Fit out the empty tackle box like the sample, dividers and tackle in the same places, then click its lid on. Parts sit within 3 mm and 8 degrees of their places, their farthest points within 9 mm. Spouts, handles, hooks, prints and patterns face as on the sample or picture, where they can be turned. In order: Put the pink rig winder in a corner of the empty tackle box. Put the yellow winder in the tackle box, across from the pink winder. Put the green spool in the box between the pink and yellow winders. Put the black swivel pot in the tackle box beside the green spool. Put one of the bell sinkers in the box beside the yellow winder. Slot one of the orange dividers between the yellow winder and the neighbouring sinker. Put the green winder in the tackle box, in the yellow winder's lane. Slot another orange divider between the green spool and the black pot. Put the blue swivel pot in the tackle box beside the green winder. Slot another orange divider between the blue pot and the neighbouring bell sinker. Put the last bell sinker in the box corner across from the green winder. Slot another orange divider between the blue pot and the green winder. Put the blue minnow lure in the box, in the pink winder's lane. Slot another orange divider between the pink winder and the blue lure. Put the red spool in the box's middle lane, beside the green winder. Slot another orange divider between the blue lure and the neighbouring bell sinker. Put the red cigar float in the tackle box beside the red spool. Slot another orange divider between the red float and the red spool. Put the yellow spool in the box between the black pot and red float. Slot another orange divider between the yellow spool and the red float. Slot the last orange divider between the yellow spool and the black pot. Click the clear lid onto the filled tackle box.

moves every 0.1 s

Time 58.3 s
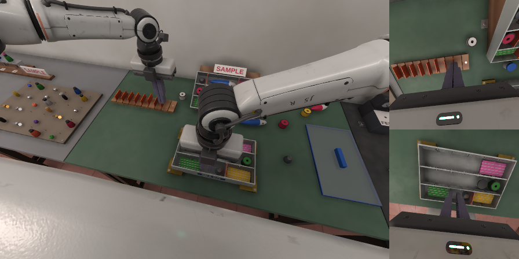C556 R505615297500600500597500477012e576521293 L465613364500600500597500477000e407526319

R502506499
R501508500
R500509500
R499507500
R498504501
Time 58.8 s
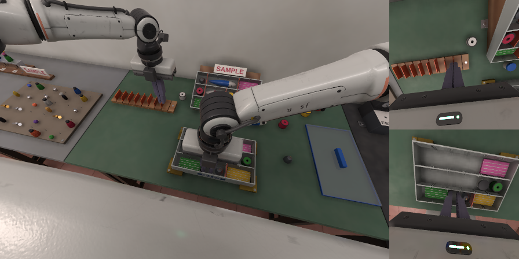C556 R506619297500600500597500477012e576523293 L465613364500600500597500477000e407526319

R496501501
R495500501
R494500501
R495500501
R497500501
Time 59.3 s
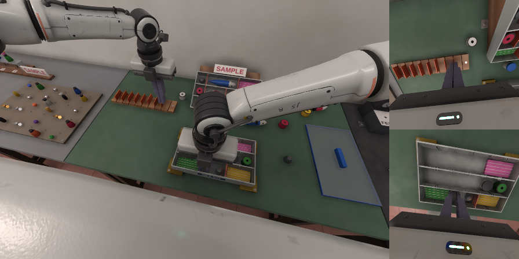C556 R503619297500600500597500477012e573524294 L465613364500600500597500477000e407526319

hold
R501499500
R502495500
R501489500 L500499500
R500480500 L500493500
